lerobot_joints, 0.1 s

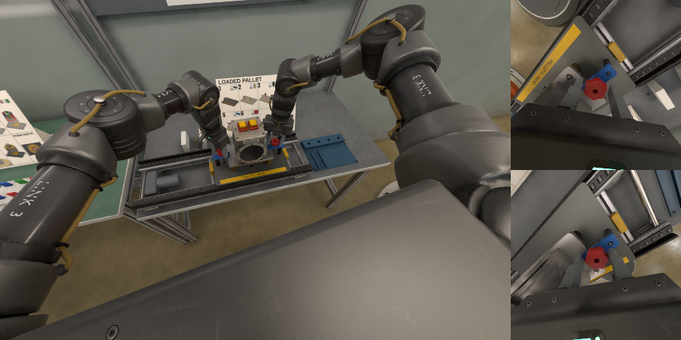R joints 99 30 -127 89 -54 10 1, 565 -273 175, 0 7 -100, -52 -85 -6, 47. L joints 87 -13 -108 47 -72 12 90, 590 -39 177, -1 -7 -100, 88 47 -4, 47. Torso joints 837. Base. Camera 116 -23 739, 51 -18 -84, -34 -94 0
{"right_j1.pos": 99.2, "right_j2.pos": 30.0, "right_j3.pos": -127.0, "right_j4.pos": 89.0, "right_j5.pos": -54.3, "right_j6.pos": 10.4, "right_j7.pos": 0.8, "right_grip.pos": 42, "left_j1.pos": 87.1, "left_j2.pos": -12.5, "left_j3.pos": -108.0, "left_j4.pos": 46.6, "left_j5.pos": -71.8, "left_j6.pos": 12.0, "left_j7.pos": 89.9, "left_grip.pos": 42, "t1.pos": 836.7, "forward.pos": 0.0, "left.pos": 0.0, "turn_left.pos": 0.0}

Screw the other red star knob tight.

{"right_j1.pos": 99.3, "right_j2.pos": 29.9, "right_j3.pos": -127.2, "right_j4.pos": 89.2, "right_j5.pos": -54.1, "right_j6.pos": 10.0, "right_j7.pos": -25.5, "right_grip.pos": 42, "left_j1.pos": 86.3, "left_j2.pos": -12.4, "left_j3.pos": -105.8, "left_j4.pos": 45.5, "left_j5.pos": -73.2, "left_j6.pos": 10.4, "left_j7.pos": 101.8, "left_grip.pos": 6, "t1.pos": 836.7, "forward.pos": 0.0, "left.pos": 0.0, "turn_left.pos": 0.0}
